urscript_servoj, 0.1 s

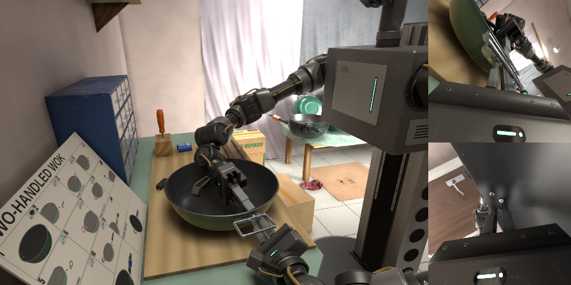R joints 71 -4 -80 50 -41 39 -38, 540 214 86, -30 91 -28, -8 -32 -95, 13. L joints 54 57 -90 83 15 60 -69, 528 244 73, 11 -99 9, -73 -2 69, 7. Torso joints 599. Base. Camera 699 729 475, -15 -92 -36, -98 18 -5
servoj([1.2320, -0.0774, -1.4032, 0.8756, -0.7242, 0.6865, -0.6584]) # right
rq_move(226) # right
servoj([0.9460, 0.9896, -1.5703, 1.4554, 0.2680, 1.0517, -1.2006]) # left
rq_move(239) # left
set_torso([0.599])
set_base([0.000, 0.000, 0.0000])

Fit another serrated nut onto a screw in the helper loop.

servoj([1.2335, -0.0740, -1.4027, 0.8760, -0.7249, 0.6901, -0.6590]) # right
rq_move(202) # right
servoj([0.9474, 0.9890, -1.5717, 1.4550, 0.2663, 1.0505, -1.2013]) # left
rq_move(254) # left
